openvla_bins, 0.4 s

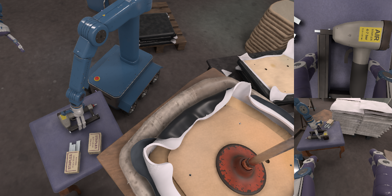R -748 -244 993, 23 96 14, -89 26 -36, 126, tips 0 -75 146, 12 74 147, -12 74 147. L -408 127 1096, -25 62 74, -57 -71 41, 107, tips 0 64 146, 12 -60 147, -12 -60 146. Camera 1479, 6 -55 -84

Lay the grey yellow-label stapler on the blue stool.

128 128 128 128 128 128 255 128 128 128 128 128 128 128 128 128 128 128 128 127 129 127 251 128 142 128 128 114 128 128 113 128
